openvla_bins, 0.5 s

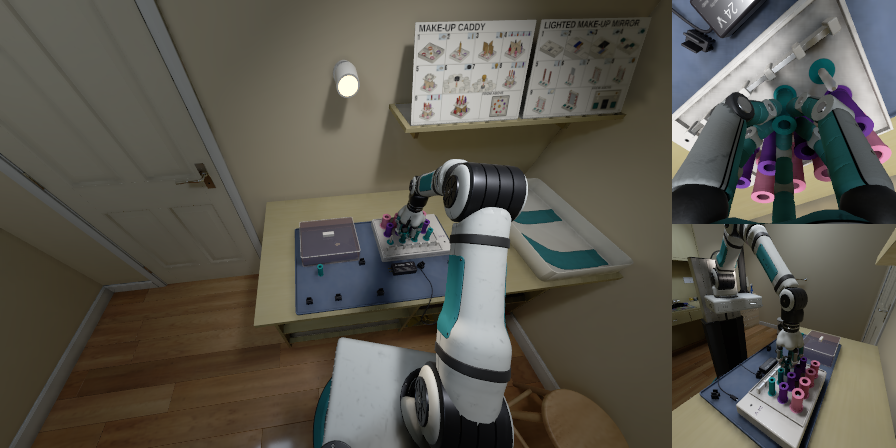R 300 36 965, 1 66 75, -12 -75 65, 18, tips 0 -17 147, 17 -5 148, 10 14 146, -10 13 147, -16 -5 148. Base. Camera 868, 0 -65 -76

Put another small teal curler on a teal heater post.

127 123 122 128 128 128 51 128 120 128 136 126 127 132 135 128 123 135 128 119 125 127 128 128 128
